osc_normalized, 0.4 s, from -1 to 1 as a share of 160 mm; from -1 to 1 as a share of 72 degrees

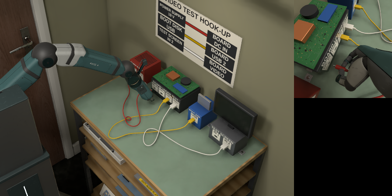R -84 -679 32, 50 -48 -72, -84 -4 -55, 1, tips 18 34 106, 18 57 108, 7 45 64. Base. Camera -1228 176 1382, 58 -43 -70, -60 -80 0

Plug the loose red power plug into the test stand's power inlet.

[-0.012, -0.062, 0.001, -0.082, -0.007, -0.045, 1.00, 0.000, 0.000, 0.000, 0.000, 0.000, 0.000, 0.000, 0.000, 0.000, 0.000, 0.000, 0.000]
